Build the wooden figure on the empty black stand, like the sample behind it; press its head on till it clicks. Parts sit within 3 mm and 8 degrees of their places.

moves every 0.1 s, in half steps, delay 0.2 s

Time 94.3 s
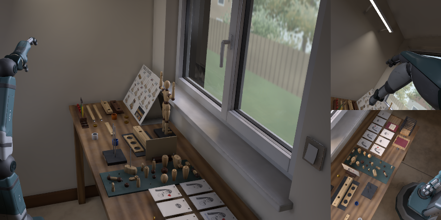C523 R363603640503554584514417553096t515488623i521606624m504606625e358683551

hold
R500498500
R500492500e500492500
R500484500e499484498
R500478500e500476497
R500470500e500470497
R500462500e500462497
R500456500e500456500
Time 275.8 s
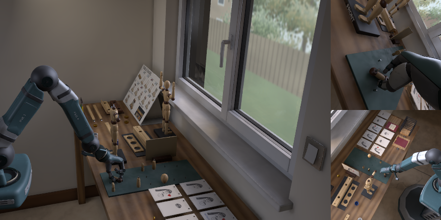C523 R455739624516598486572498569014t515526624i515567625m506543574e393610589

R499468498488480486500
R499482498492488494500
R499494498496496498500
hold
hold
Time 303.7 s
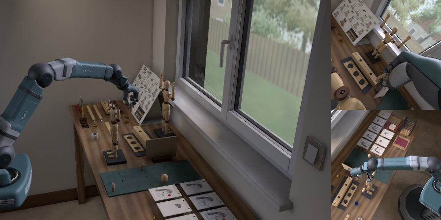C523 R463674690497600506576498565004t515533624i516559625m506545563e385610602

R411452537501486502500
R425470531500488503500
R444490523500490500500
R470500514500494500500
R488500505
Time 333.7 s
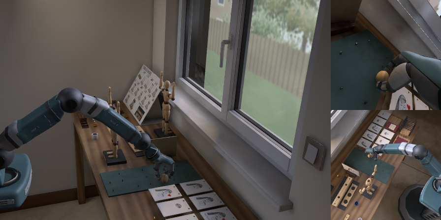C523 R510735623501600500595499531020t515523624i515573625m506543574e416630588

Rt500499500i500499500
Rt500505499i500495499
Rt500511497i501489497m500500497
Rt501516496i502485496
Rm500500497
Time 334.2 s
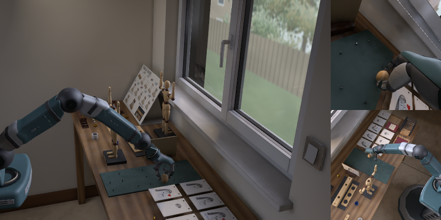C523 R510735623501600500595499531016t515525624i515570625m506543574e416630588

Rt502515496m500500497
Rm500500497
Rm500500497
Rm500500497
R500494500
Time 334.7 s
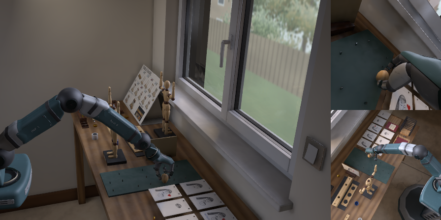C523 R510735623501600500595499531014t515527624i516569625m507543569e416630588

R498466504500500500500m500500497
R497434513500498500500
R493414532500494500500
R489408553500490500500m500501498
R488406567500490500500
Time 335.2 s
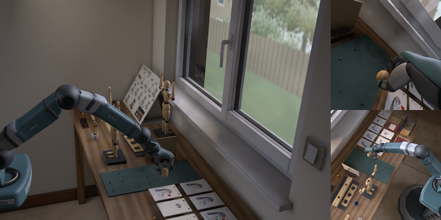C523 R510728624501600500595499532014t515527624i516569625m507543565e414627587

R485408570500488500500
R478408570500488500500
R468412568500488500500
R456416566500488500500
R442420561500486500500
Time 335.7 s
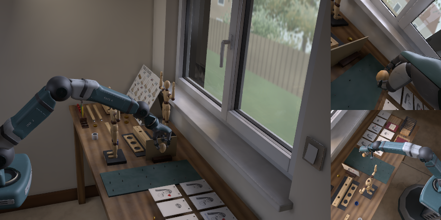C523 R506702641501600500591499542015t515527624i516569625m507544563e406620591

R431426558500486500500
R424430556501486502500
R417436551500486503500
R412440547498486501500
R408442546500484500500
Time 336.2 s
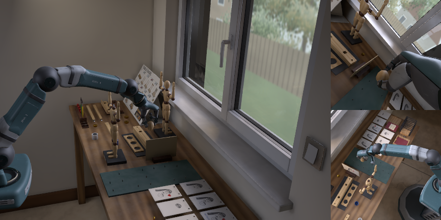C523 R489682656501600501585499553015t515527624i516569625m507544563e394611592

R405444545500484500500
R405444545501484502500
R405444545500484503500
R405444545498482501500
R409448544500482500500
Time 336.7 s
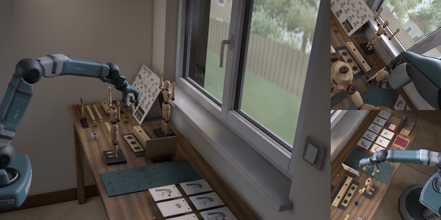C523 R468669666501600501577499563015t515527624i516569625m507544563e379603590

R424468537500486500500
R442488527501490502500
R467498517
R488500507500498500500
hold
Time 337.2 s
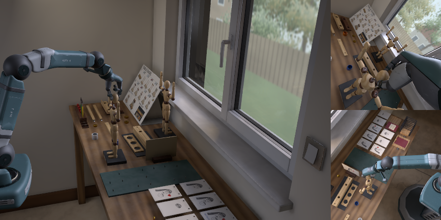C523 R447659676501600501568499574015t515527624i516569625m507544563e370599587

hold
R498500501
R498504501
R498508501
R500512500
R500512500
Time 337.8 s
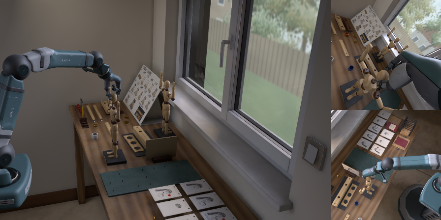C523 R446659677501600501567499574015t515527624i516569625m507544563e369599587

R500512500500500500500
R500510500
R500510500
hold
hold
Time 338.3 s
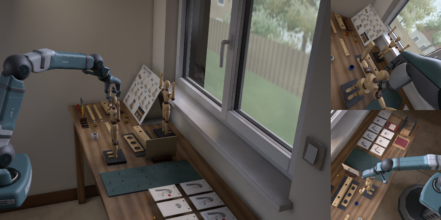C523 R446662677501600501567499574015t515527624i516569625m507544563e370599587

hold
R502504499
R502510499
R502512499
R500510500
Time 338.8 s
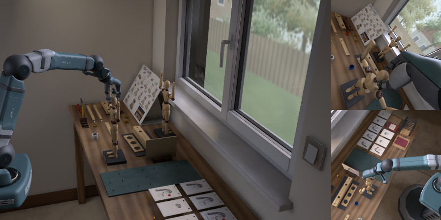C523 R446663677501600501567499574015t515527624i516569625m507544563e370599587

Rt503514497m500501500
hold
hold
hold
hold
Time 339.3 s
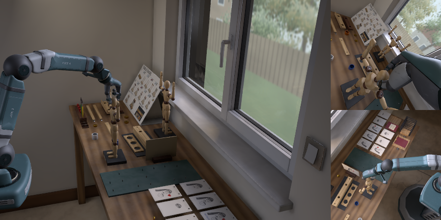C523 R446664677501600501567498574015t516527624i516569625m507545563e370599588

R500504500t502512497i501489497
R500502500t500504499i500496499
Rt500499500i500501500
Rt500497500i500503500
Rt500495500i500505500
Rt500492500i500506500m500499505
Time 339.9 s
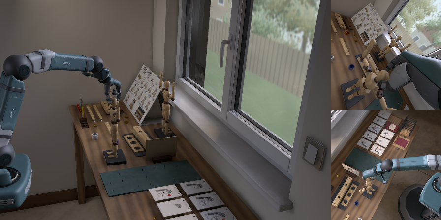C523 R446664677501600501567499574016t516526624i515570625m507545563e370600588

R500498500i500503500m500498507
Rt499496500m500498507
R500494500m500500506
R500492500m500500504
Rm500500503
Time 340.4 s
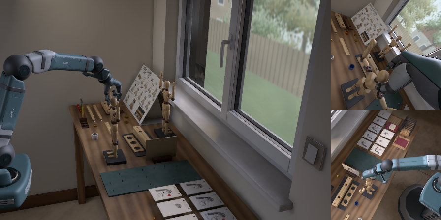C523 R446664677501600501567499574027t516518624i515576625m507543569e370600588

hold
hold
R502486499
R502474499
R499468498
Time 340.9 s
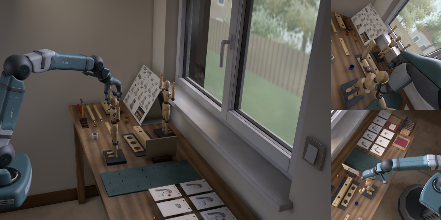C523 R446663677501600501567499574027t515517624i515576625m506543574e370599587

R499472498
R500482500
hold
hold
hold
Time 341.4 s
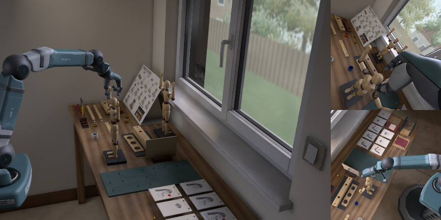C523 R446657677501600501567499574027t515517624i515576625m506543574e369599587

R500500500498500501500t500512500i500490500
R501500502
Rt500511500i500490500
Rt500502500i500498500
R500500500t501513496i502487496m500500498
Rt500503500i500497500m500501501
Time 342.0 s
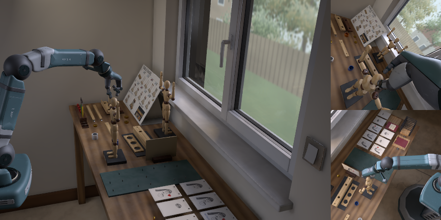C523 R446657677500600500567500574010t515529624i515565625m507543574e370599587

hold
Ri499503502
Rt501511497i501490497m500500499
Rt500500501i500499500m499500500
Rt501510497i501491497m500500498
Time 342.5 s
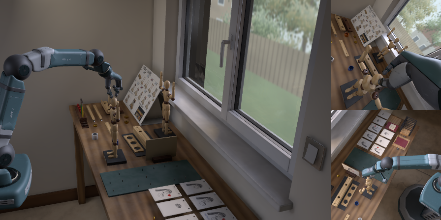C523 R446657677500600500567500574005t515532624i516562625m507544574e370599588

Rt499494501i499505502m500500501
hold
R500506500t499493502
R500514500t500497501
R500518500
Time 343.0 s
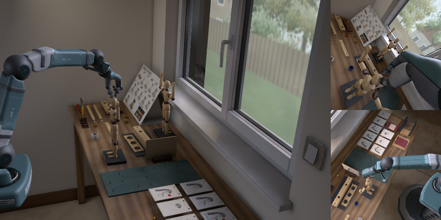C523 R446657677500600500567500574003t515534624i516560625m506544574e370599588

R500518500
R500518500i500501500
R500522500
R500522500
hold
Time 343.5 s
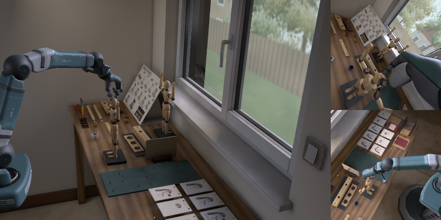C523 R446660677501600501567499574005t515532624i515561625m506544575e370599588

Rt501503499i501497499m500500499
Rt501506499i501494499m500500497
R501518502
R501506502m500500497
R501494502
R501482502m500500498
R500474500t501506498i501495498
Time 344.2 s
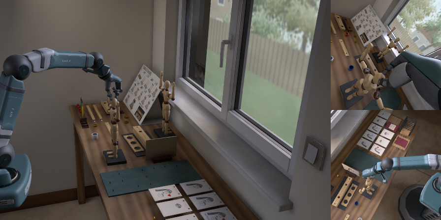C523 R446660677501600501567499574004t515533624i516561625m506544572e370600588

R500480500m500500498
Rt499495501i499506501m500500502
hold
Rt499494502
Rm500500502
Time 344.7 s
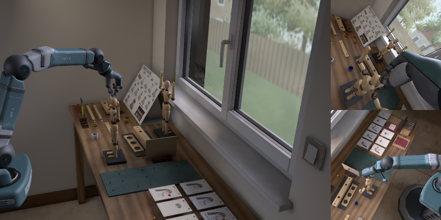C523 R446656677500600500567500574000t516538623i517556624m507544570e370600588

Rt500496501i499504501
R500482500498500501500t500485500i499515501
R500458500495500504500t500485500m500499501
R500436500491500508500i500511500
R501422502489500509500
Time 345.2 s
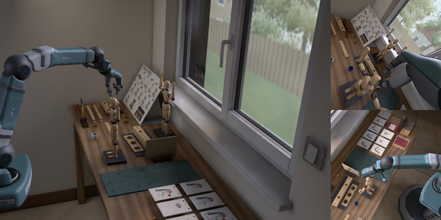C523 R446653677499600499567501574017t515525625i515570626m507544573e370600588

R501424502489500509500
R498436501491500508500
R498460501
hold
hold
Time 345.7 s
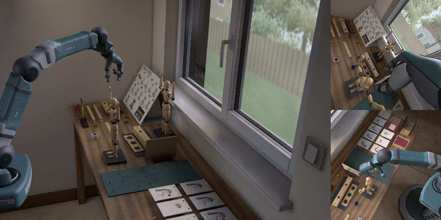C523 R446635677492599491567512574028t515517625i515577626m507543574e375603594

hold
hold
hold
hold
hold
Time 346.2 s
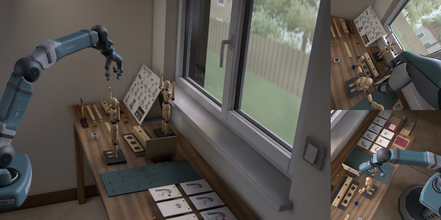C523 R446635677492599491567512574028t515517625i515577626m507543574e376604595

hold
hold
hold
hold
hold
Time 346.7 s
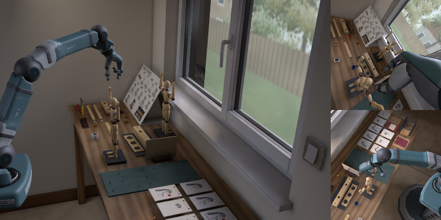C523 R446635677492599491567512574028t515517625i515577626m507543574e376604595

done
